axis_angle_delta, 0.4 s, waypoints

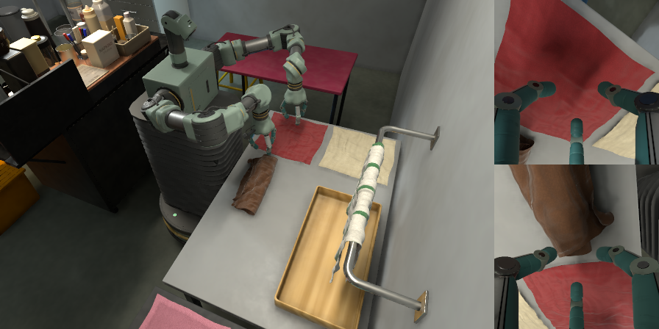R 426 -79 867, 12 0 -99, -66 74 -8, 58, tips 0 -37 147, 32 18 147, -32 18 147. L 479 147 863, 9 -2 -100, 50 87 3, 61, tips 0 39 147, 33 -19 147, -33 -19 147. Base. Camera 779 -950 1769, -31 61 -73, 91 41 -4

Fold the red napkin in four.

right position: -1.6 3.9 0.2; rotation: 0.06 0.71 -0.70 5.0; gripper: 6.8; thumb: 0.0 -0.6 0.0; index: 0.5 0.3 0.0; middle: -0.5 0.3 0.0
left position: 3.3 -0.5 0.2; rotation: 0.11 0.29 -0.95 14.0; gripper: 7.4; thumb: 0.0 0.6 0.0; index: 0.6 -0.4 0.0; middle: -0.6 -0.4 0.0
base: 0.0 0.0 0.0
